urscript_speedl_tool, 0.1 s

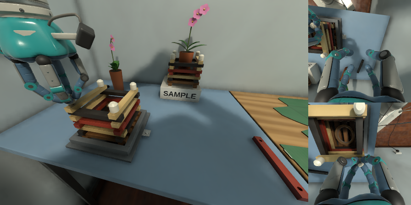R -181 106 189, -1 100 0, -85 -1 -53, 11, tips 0 -11 122, 13 0 122, 0 13 123, -12 0 122. L -304 39 275, 0 100 0, -78 0 -62, 44, tips 0 29 124, 28 0 123, 0 -28 123, -28 0 123. Base. Head -27 33. Camera 245, 0 54 84, 100 0 0

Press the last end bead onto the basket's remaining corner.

speedl(in_tool([0.003, 0.004, 0.029, 0.00, 0.00, 0.00]), a=5) # right
rq_move(255) # right
set_thumb([0.000, 0.000, 0.000]) # right
set_index([0.000, 0.000, 0.000]) # right
set_middle([0.000, 0.000, 0.000]) # right
set_ring([0.000, 0.000, 0.000]) # right
speedl(in_tool([0.000, 0.000, 0.000, 0.00, 0.00, 0.00]), a=5) # left
rq_move(166) # left
set_thumb([0.000, 0.000, 0.000]) # left
set_index([0.000, 0.000, 0.000]) # left
set_middle([0.000, 0.000, 0.000]) # left
set_ring([0.000, 0.000, 0.000]) # left
set_base([0.000, 0.000, 0.00])
set_head([0.00, 0.00])
